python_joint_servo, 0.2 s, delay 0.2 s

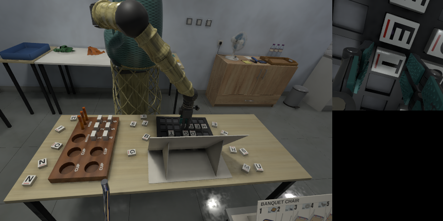R joints 99 -2 42 99 -88 -41 -153, 586 142 38, 0 0 -100, 94 -35 0, 52. Torso joints 832. Base. Camera 1206 -333 705, -71 38 -59, 41 91 9
arm.servo_j([1.723, -0.041, 0.731, 1.735, -1.527, -0.716, -2.667])
arm.gripper.move(0.052)
torso.move(0.832)
base.move(0.000, 0.000, 0.000)

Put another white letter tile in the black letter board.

arm.servo_j([1.773, -0.017, 0.731, 1.796, -1.520, -0.712, -2.653])
